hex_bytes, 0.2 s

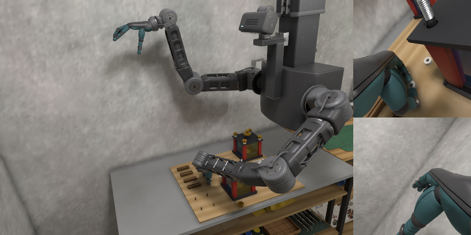R -233 120 1151, -58 80 -13, -78 -59 -19, 96, tips 15 -12 123, 21 106 124, 4 106 125, -13 107 122. L 86 826 1053, 0 100 1, -21 0 -98, 4, tips 18 -32 106, 18 -60 107, 6 -43 70, -10 -41 61. Base. Camera 830, -4 39 92, 99 10 0

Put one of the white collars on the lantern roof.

800800800800800800000800800800800800800800800800800800800800800800800800800FFF8008008008008008008017FF7DE8007F37F6800800800
